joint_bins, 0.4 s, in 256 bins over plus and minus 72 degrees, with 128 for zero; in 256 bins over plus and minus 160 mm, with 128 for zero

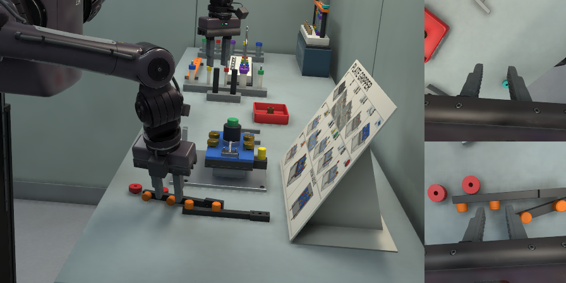R joints 113 74 -122 112 -63 16 48, 436 -281 31, 6 34 -94, 99 -16 0, 30. L joints 145 54 -133 110 -84 28 88, 441 303 183, 0 0 -100, -74 -67 0, 36. Torso joints 678. Base. Camera 653 -1411 525, -12 94 -32, 99 14 6

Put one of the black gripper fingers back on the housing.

125 126 127 127 132 126 129 70 128 128 128 128 128 128 128 84 128 128 128 128
